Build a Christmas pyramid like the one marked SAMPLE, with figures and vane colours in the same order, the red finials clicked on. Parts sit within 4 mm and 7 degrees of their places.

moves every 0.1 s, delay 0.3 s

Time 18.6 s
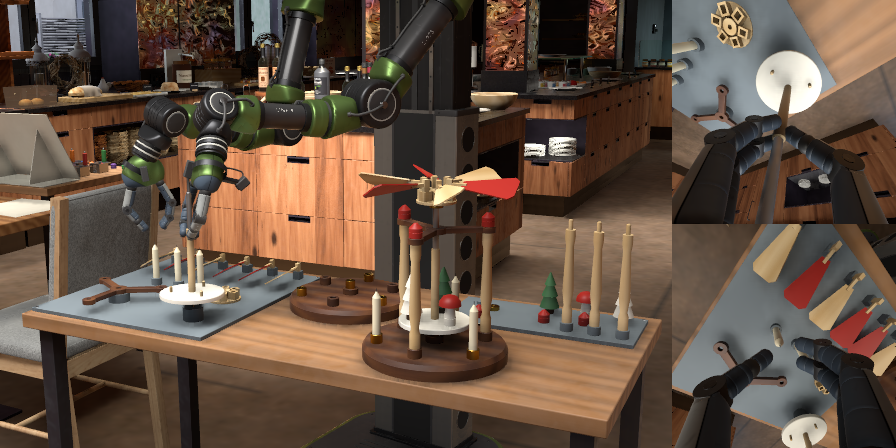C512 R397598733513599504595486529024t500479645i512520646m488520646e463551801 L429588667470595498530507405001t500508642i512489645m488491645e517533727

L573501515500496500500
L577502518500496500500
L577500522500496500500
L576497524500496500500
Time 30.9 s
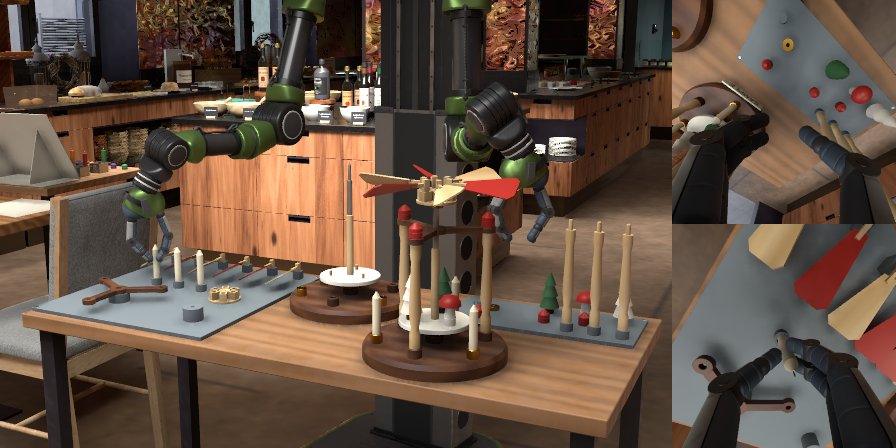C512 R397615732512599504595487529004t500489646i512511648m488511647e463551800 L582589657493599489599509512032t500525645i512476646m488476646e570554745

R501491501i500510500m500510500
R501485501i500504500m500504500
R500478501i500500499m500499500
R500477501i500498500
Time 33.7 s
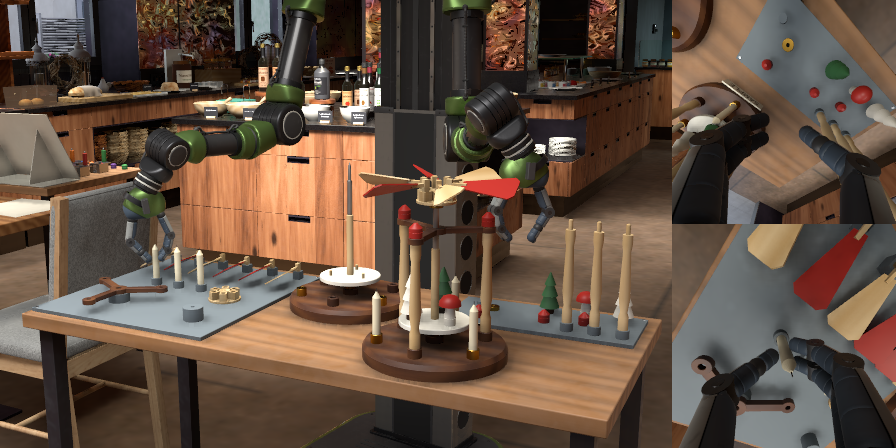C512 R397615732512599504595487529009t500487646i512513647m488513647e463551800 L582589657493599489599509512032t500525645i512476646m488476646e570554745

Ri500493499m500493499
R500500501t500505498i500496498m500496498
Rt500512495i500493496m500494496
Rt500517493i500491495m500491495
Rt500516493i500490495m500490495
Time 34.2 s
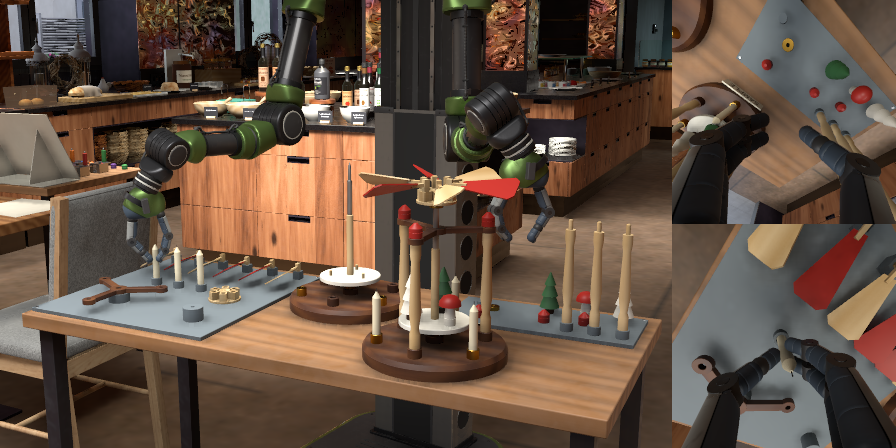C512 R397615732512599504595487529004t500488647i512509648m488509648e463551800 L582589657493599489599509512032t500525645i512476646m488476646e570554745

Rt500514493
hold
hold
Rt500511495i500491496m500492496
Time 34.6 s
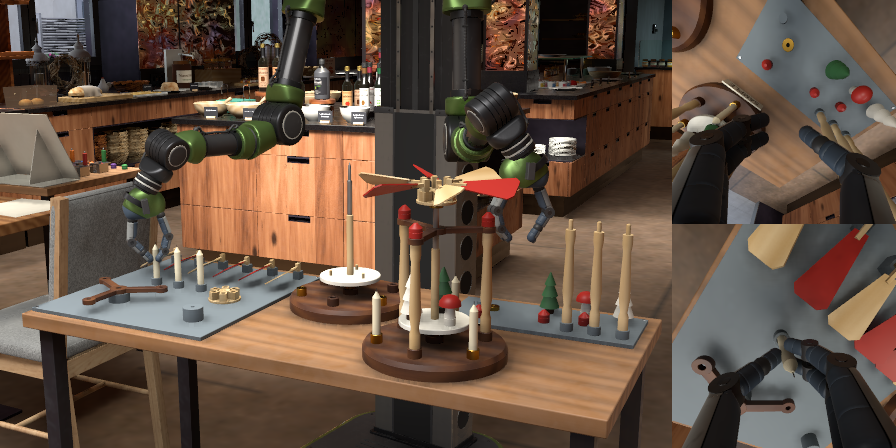C512 R397615732512599504595487529001t500491646i512509647m488509647e463551800 L582589657493599489599509512032t500525645i512476646m488476646e570554745

R500498501t500502498i500499498m500499498
Rt500492500i500508500m500508500
R500497501t500488500i500510500m500510500
Rt500488500i500511500m500511500
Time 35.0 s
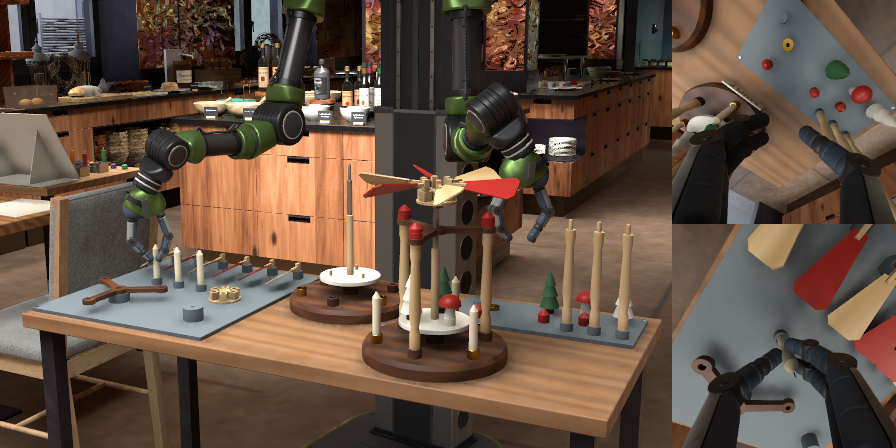C512 R397615732512599504595487529001t500491645i512509647m488509647e463551800 L582588657493599489599509512032t500525645i512476646m488476646e570554745

R500497501t500493500i500508500m500508500
R501493501t500498500i500503500m500503500
R501488501
R501481501i500499500m500499500
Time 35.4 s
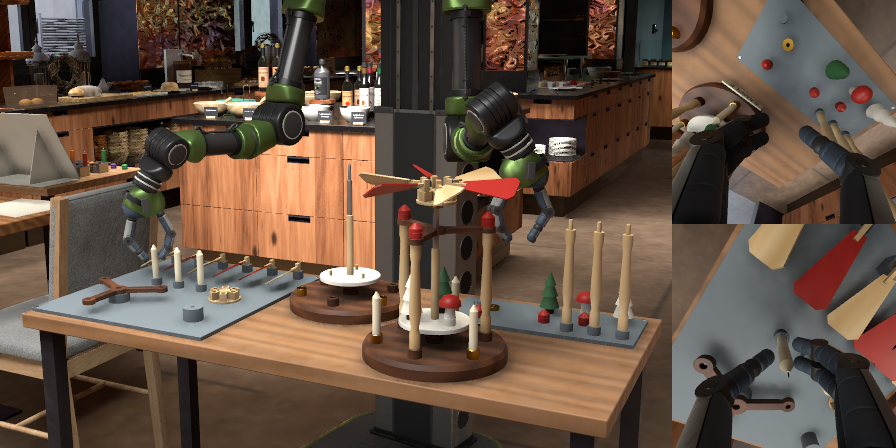C512 R397615732512599504595487529024t500479645i512520646m488520646e463551800 L582589657493599489599509512032t500525645i512476646m488476646e570554745

R500477501
R500477501
R500481501
R500488501
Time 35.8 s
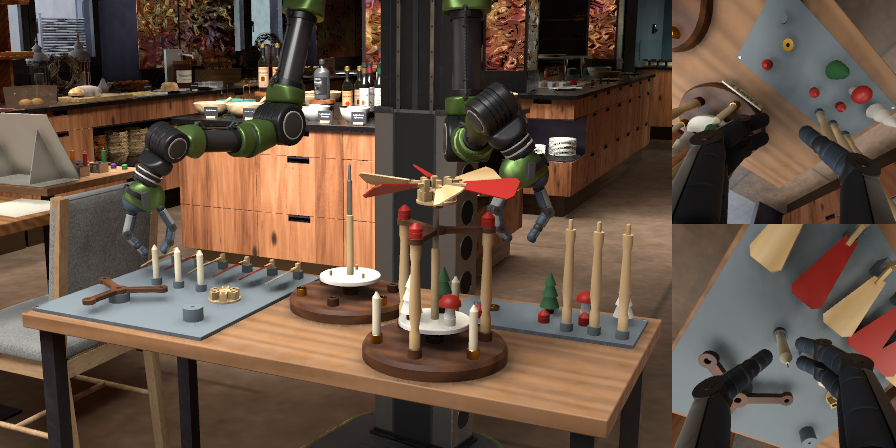C512 R397609732512599504595487529024t500479645i512520646m488520646e463551801 L582589657493599489599509512032t500525645i512476646m488476646e570554745

hold
hold
hold
hold
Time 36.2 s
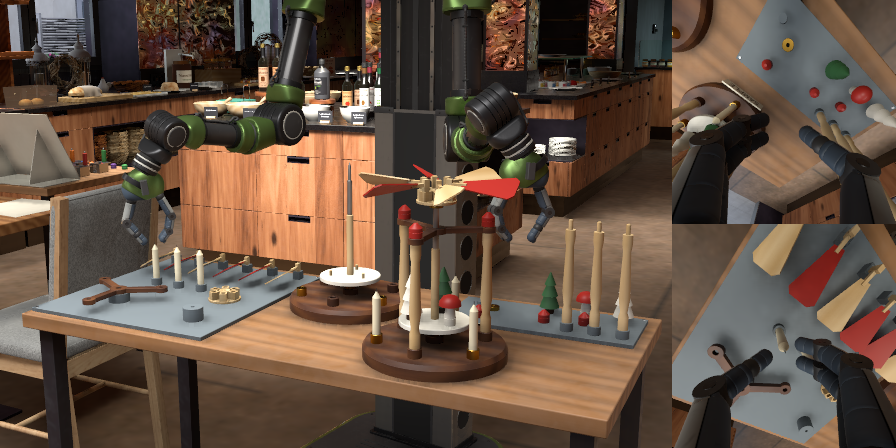C512 R397605732512599504595487529024t500479645i512520646m488520646e463551800 L582589657493599489599509512032t500525645i512476646m488476646e570554745

R501506501
R501514501t500503500i500496500m500497500
R500520500t500502500i500498500m500499500
R500522500500499500500t500506498i500495499m500496499
R500521500t500501500i500499500m500500501
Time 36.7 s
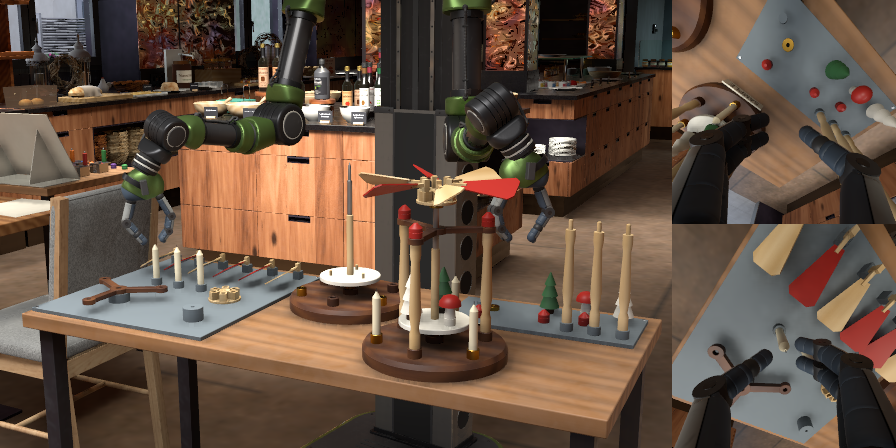C512 R397606732513599504595487529024t500479645i512520646m488520646e463551800 L582588657493599489599509512032t500525645i512476646m488476646e570554745

R501518501t500505499i500496499m500496499
R500511501499500500500t500500502i500500501m500499501
Rt500502499i500498499m500498499
Rt500498501i500501501m500501501
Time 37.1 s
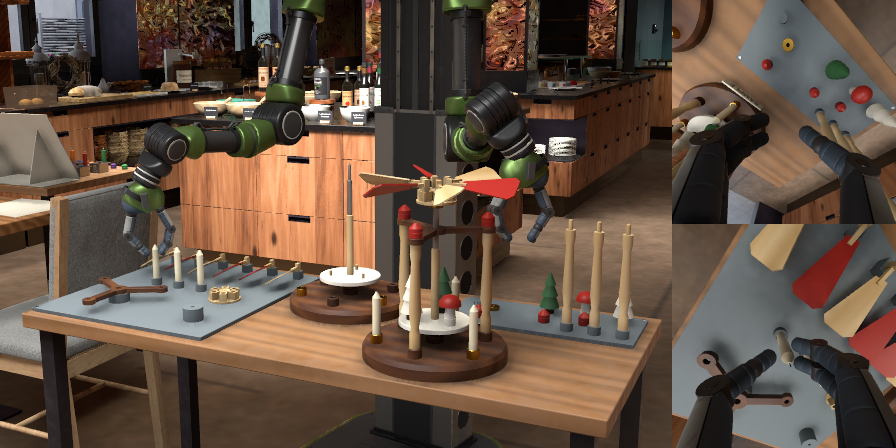C512 R397614731513599504594487530017t500483645i512516646m488518646e463551800 L582589657493599489599509512032t500525645i512476646m488476646e570554745

Rt500503500i500497500m500497500
Ri500497501m500496501
Rt500504500i500495500
Rt500504500i500495500m500495500
Rt500504501i500495500m500494500
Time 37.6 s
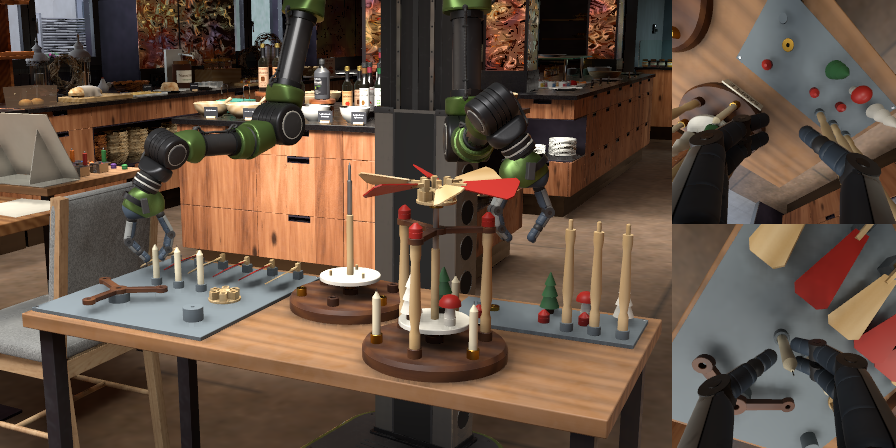C512 R397615731513599504595487530015t500484645i512516646m488516646e463551800 L582588657493599489599509512032t500525645i512476646m488476646e570554745

Rt500504500i500495500m500494500
Rt500502499i500498499m500498499
R501500501t500506496i500495497m500495497
Rt500511494i500492495m500492495
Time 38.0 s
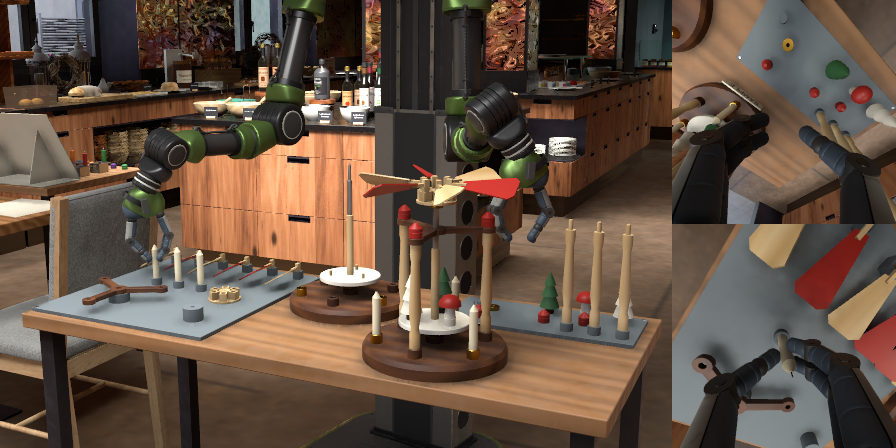C512 R397615731513599504595487530006t500488646i512511647m488511647e463551800 L582589657493599489599509512032t500525645i512476646m488476646e570554745

Rt500512494i500491496m500491496
hold
hold
R500492501
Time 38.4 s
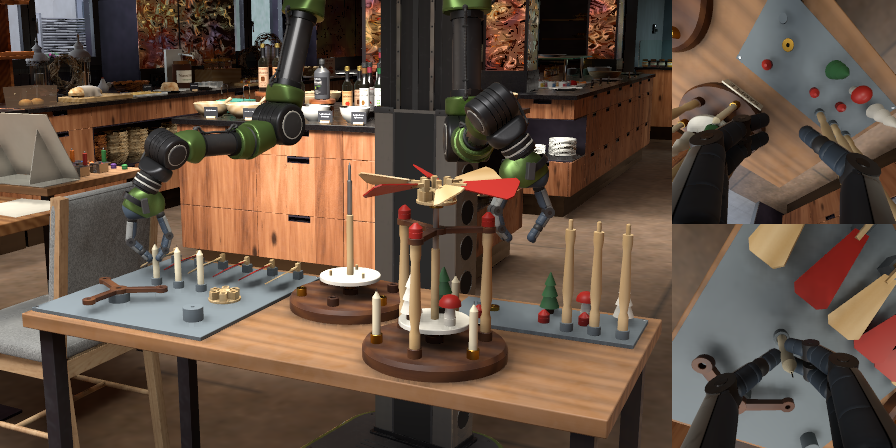C512 R397615731513599504595487530002t500490644i512509646m488509646e463551800 L582589657493599489599509512032t500525645i512476646m488476646e570554745

R501485500
R503475495500499500500
R507469487500497500500
R517471470500493500500
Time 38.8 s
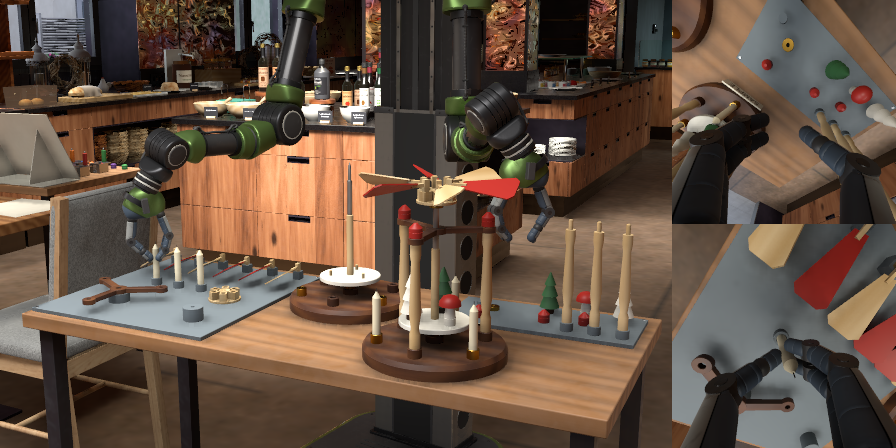C512 R397614731513599504595487530001t500490644i512509646m488509646e463551800 L582589657493599489599509512032t500525645i512476646m488476646e570554745

R529478454500489499500
R544487446500487499500
R555492445500488499500
R564497452501490499500
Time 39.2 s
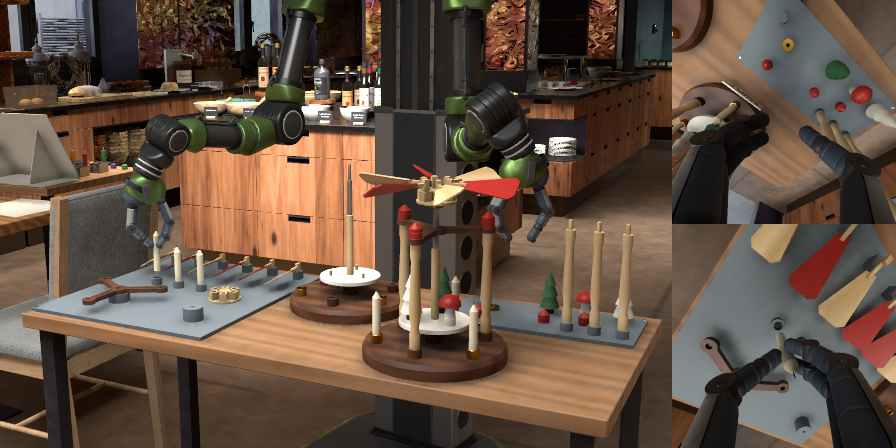C512 R399606727512599504594487533001t500490644i512509646m488509646e463550798 L582588657493599489599509512032t500525645i512476646m488476646e570554745

R570498458501492499500
R574500466501493499500
R577499471501494499500
R578499475500494499500
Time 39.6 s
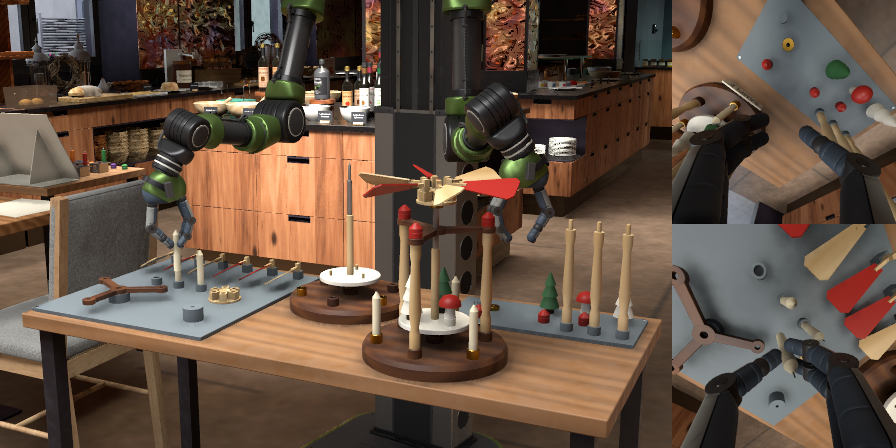C512 R415603709513599506588486545001t500491644i512509646m488509646e464548790 L582589657493599489599509512032t500525645i512476646m488476646e570554745

R579498478500494500500
R579496481499495500500
R578494484499495500500
R572495488498496500500
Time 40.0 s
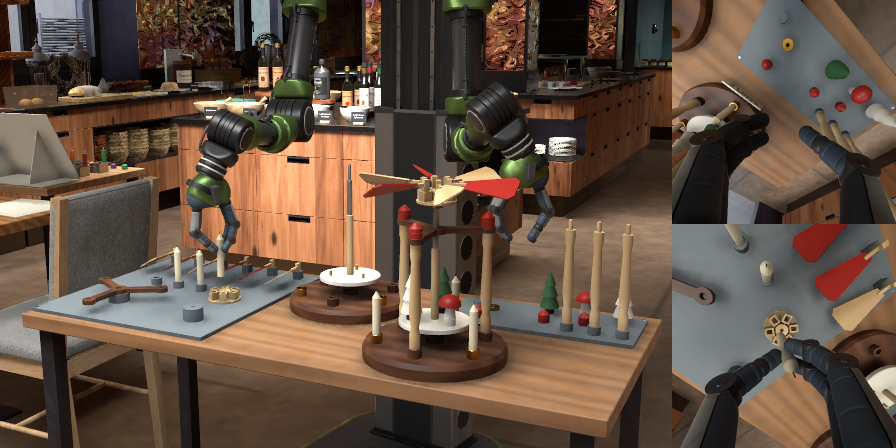C512 R440603698512599509584485551001t500491644i512509646m488509646e471547786 L582589657493599489599509512032t500525645i512476646m488476646e570554745

R562498491498496500500
R545505495
R529510497
R515509499499499499500
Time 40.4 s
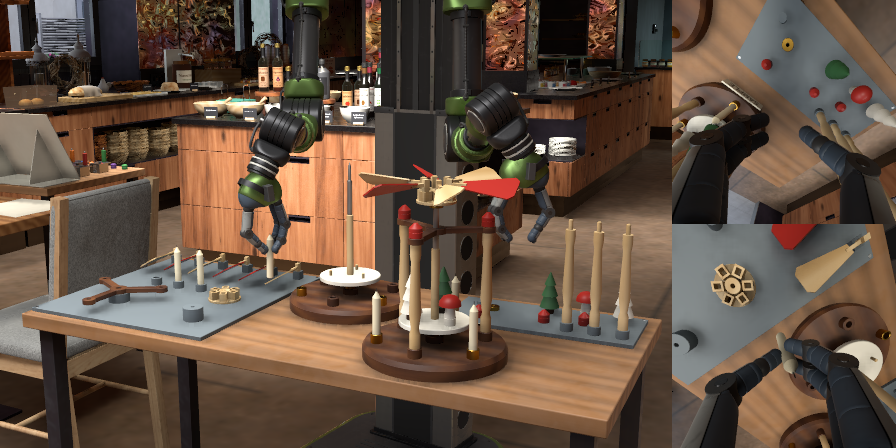C512 R466601692511599508581486557001t500491644i512509646m488509646e479547784 L582589657493599489599509512032t500525645i512476646m488476646e570554745

hold
hold
R500500502
hold
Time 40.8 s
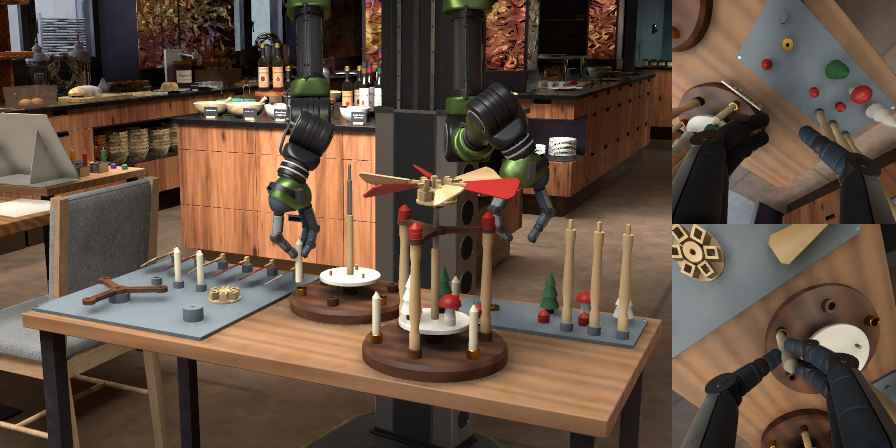C512 R478604690511599508580487559001t500491644i512509646m488509646e483547783 L582589657493599489599509512032t500525645i512476646m488476646e570554745

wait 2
R499500501
R499502502501500499500
R499503502501500498500
R500503502
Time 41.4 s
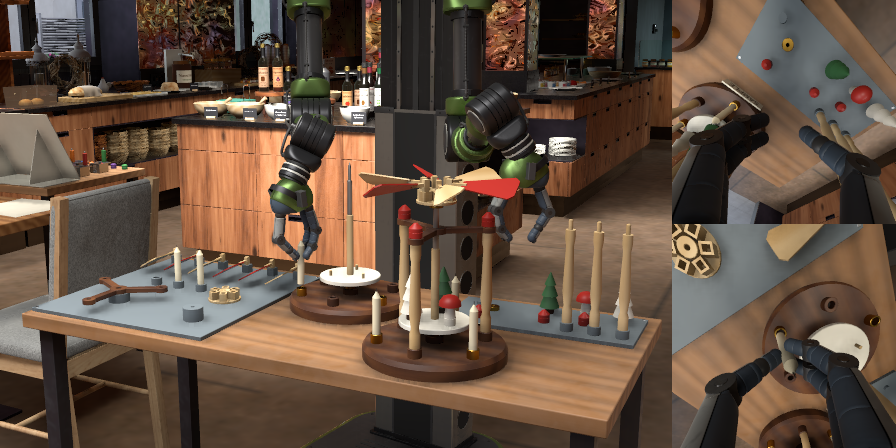C512 R479604690511599507580487559001t500491644i512509646m488509646e483547783 L582589657493599489599509512032t500525645i512476646m488476646e570554745

R500504502
R500505501
R500506502
R500506501
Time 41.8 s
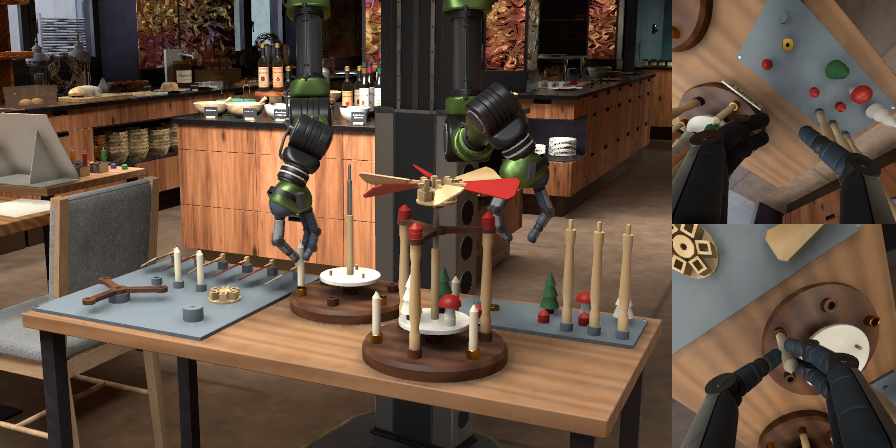C512 R479606690513599508579485559001t500491644i512509646m488509646e483547783 L582589657493599489599509512032t500525645i512476646m488476646e570554745

R500507501
R499507501
R499507502
R499506502
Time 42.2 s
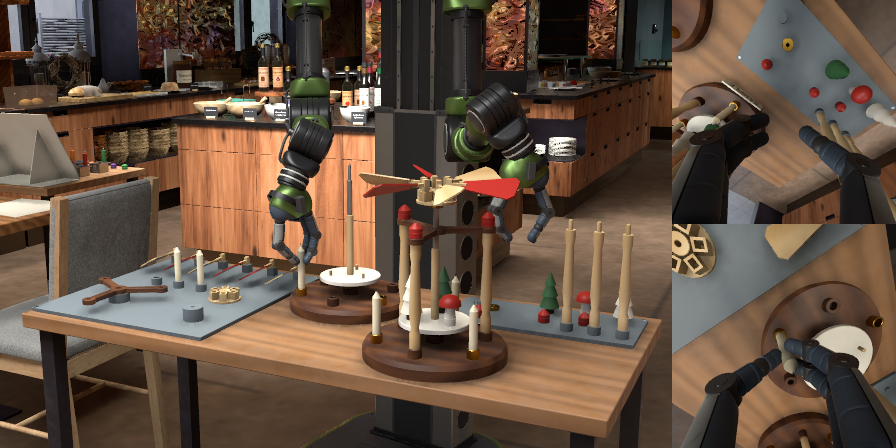C512 R479608690513599508579485559001t500491644i512509646m488509646e483547783 L582589657493599489599509512032t500525645i512476646m488476646e570554745

R500506502
R500505501
hold
hold
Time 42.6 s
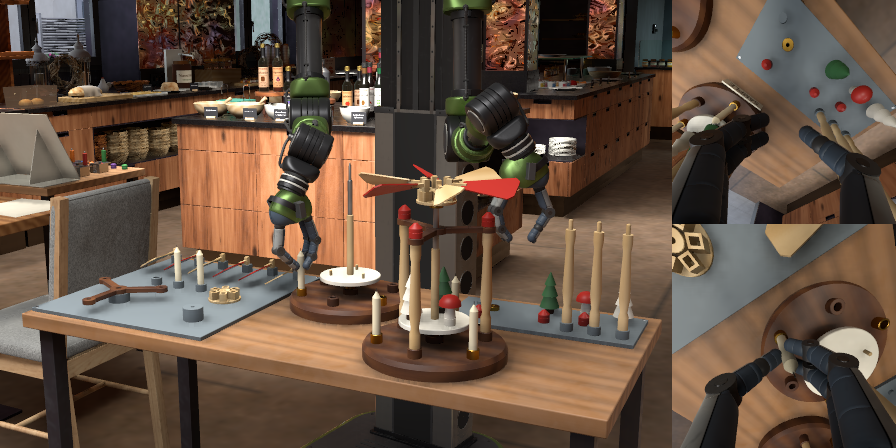C512 R478610690513599508579485559001t500491644i512509646m488509646e482547783 L582589657493599489599509512032t500525645i512476646m488476646e570554745

hold
R500501502t500509497i500492497
Rt500503498i500498498m500498498
R500501502t500493501i500506500m500506500
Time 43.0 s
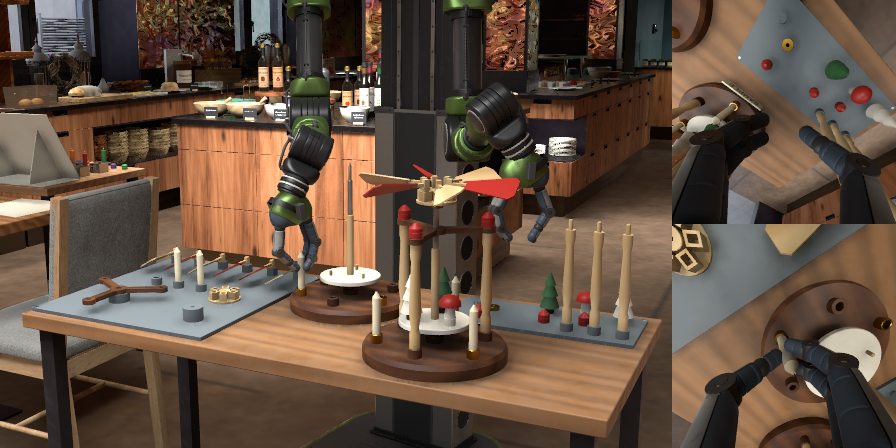C512 R478611690513599508579485559001t500491644i512509646m488509646e482546782 L582589657493599489599509512032t500525645i512476646m488476646e570554745

R500502502t500488502i500510501m500510501
Rt500488502i500511501m500511501
Ri500508501
R501499502t500497500i500503500m500503500
R501497502
R500491501
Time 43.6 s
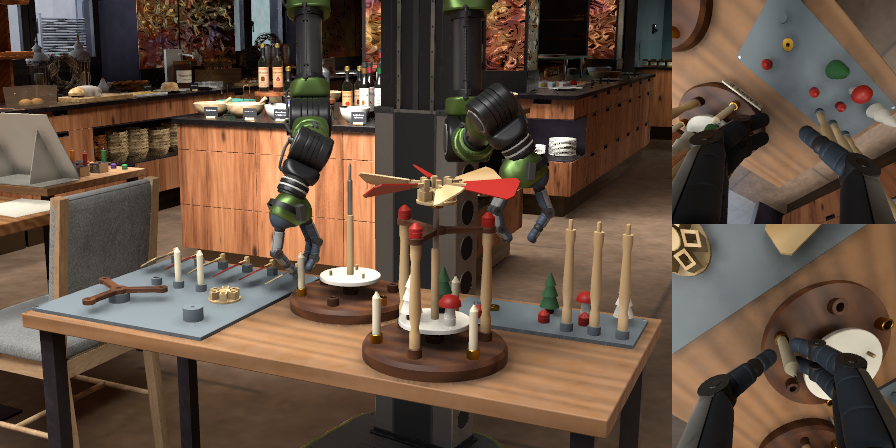C512 R479611690513599508579485559018t500482645i512517646m488517647e482546782 L582589657493599489599509512032t500525645i512476646m488476646e570554745

R499483501
R497469501
R492460502500501500500
R472463506500503500500
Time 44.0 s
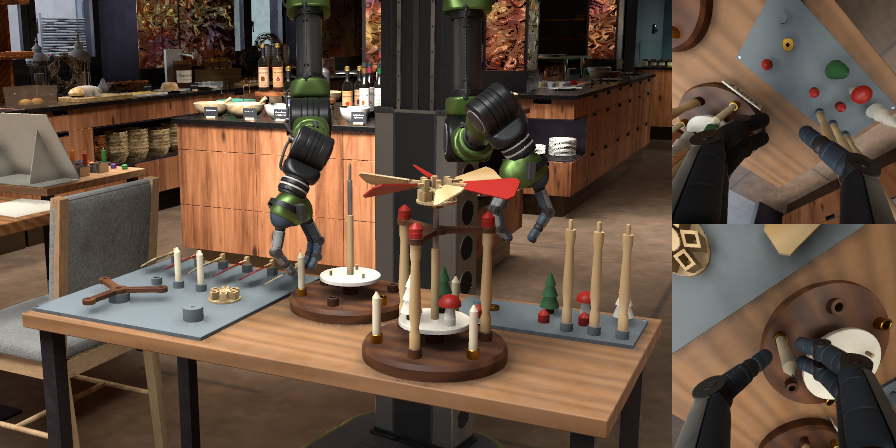C512 R479610690513599508579485559024t500479645i512520646m488520647e483547783 L582589657493599489599509512032t500525645i512476646m488476646e570554745

R451474512500506500500
R434488518501508500500
R426497523501509500500
R424502528501510501500
